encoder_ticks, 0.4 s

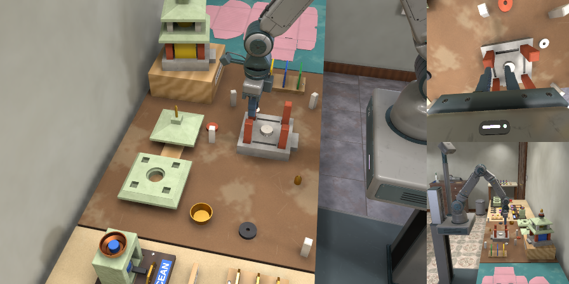R joints -2 29 2 119 -2 32 7, 493 27 147, -1 0 -100, -3 -100 0, 26. Torso joints 585. Base. Camera 383 860 873, 18 -67 -72, -96 -26 0
2024,2380,2068,3402,2029,2413,2125,26,585,0,0,2048

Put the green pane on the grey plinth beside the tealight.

2077,2354,2017,3445,2076,2396,2184,26,585,0,0,2048
